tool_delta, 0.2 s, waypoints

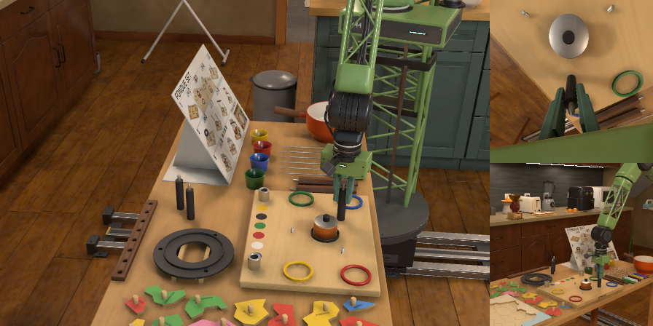R 238 809 1262, 0 100 0, -91 0 41, 19. Base. Camera 885, 0 49 87, 100 0 0

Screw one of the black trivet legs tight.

R498500499500500542491 B500500500
